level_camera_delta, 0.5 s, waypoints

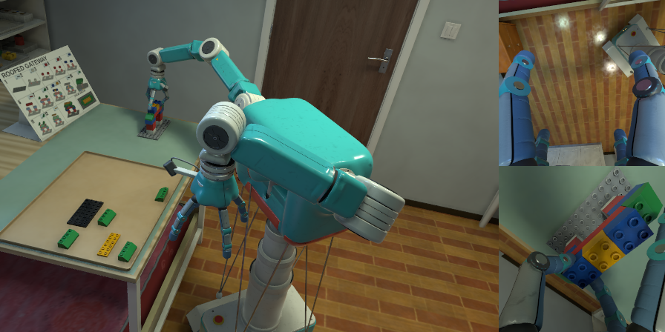R -310 821 1667, 1 100 -1, -99 1 16, 25, tips 0 -18 122, 98 0 107, 0 20 122, -98 0 107. L -2 522 565, 0 100 0, -47 0 88, 126, tips 0 73 123, 73 0 123, 0 -73 123, -73 0 123. Base. Camera 1702, 8 55 83, 99 -14 0

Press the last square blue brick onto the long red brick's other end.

R500503500500500499485t500522486i500500500m500469480r500500500 L499500501500500500500 B500500500
